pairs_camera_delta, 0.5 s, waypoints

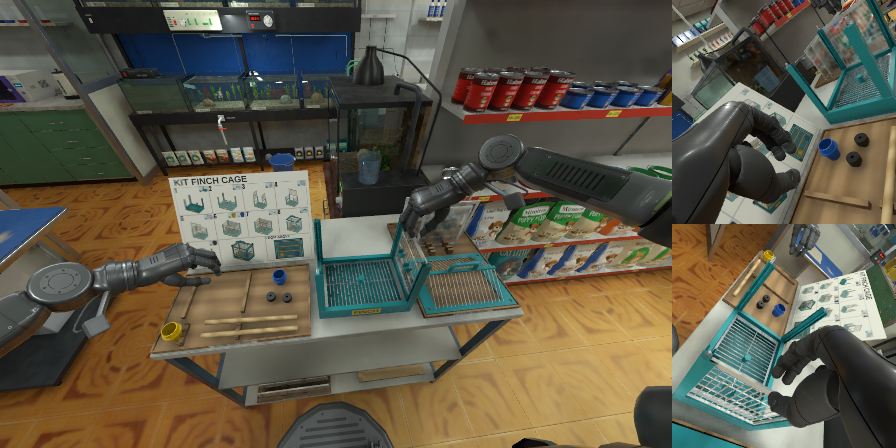R 201 18 550, -7 70 71, -100 -3 -7, 14, tips 15 32 124, 23 61 125, 7 62 125, -10 40 65, -22 39 59. L -300 122 534, 36 44 82, -68 73 -9, 16, tips 15 -31 125, 24 -62 125, 6 -62 125, -10 -40 66, -21 -39 60. Base. Head -5 43. Camera 628, 0 -73 -68

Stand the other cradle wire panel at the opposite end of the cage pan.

R: position x=+0 y=-24 z=-23 rotation rx=-0.1 ry=-0.3 rz=-0.4 grip=-1 thumb thumb_x=+0 thumb_y=-1 thumb_z=+0 index index_x=+0 index_y=+0 index_z=+0 middle middle_x=+0 middle_y=+0 middle_z=+0 ring ring_x=+0 ring_y=+0 ring_z=+1 little little_x=+1 little_y=-1 little_z=+1 | L: position x=+0 y=+0 z=+0 rotation rx=+0.0 ry=+0.0 rz=+0.0 grip=+1 thumb thumb_x=+0 thumb_y=+0 thumb_z=+0 index index_x=+0 index_y=+0 index_z=+1 middle middle_x=+0 middle_y=+0 middle_z=+0 ring ring_x=+0 ring_y=+0 ring_z=+1 little little_x=+0 little_y=+1 little_z=+0 | base forward=+0 left=+0 turn_left=+0.0 | head pan=+0.0 tilt=-0.1
